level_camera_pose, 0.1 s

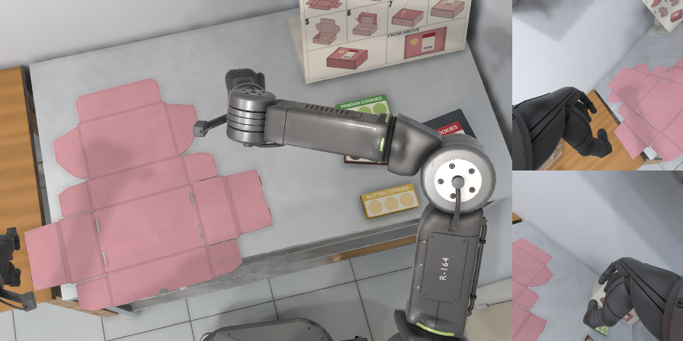R -32 986 422, 0 100 0, -13 0 99, 19, tips 13 18 90, 14 61 92, 5 37 62, -8 34 56, -18 33 50. L -409 1045 156, 0 100 0, 13 0 -99, 18, tips 14 -18 90, 14 -61 91, 5 -37 62, -8 -34 56, -18 -33 50. Base. Camera 1402, 0 96 29, 100 0 0
R492746356500600500487500599019t500500500i500500500m500500500r500500500l500500500 L398761289500600500513500401018t500500500i500500500m500500500r500500500l500500500 B500500500

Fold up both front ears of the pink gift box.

R492746355500600500487500599019m500500501 Li500501500m500500501 B516547527
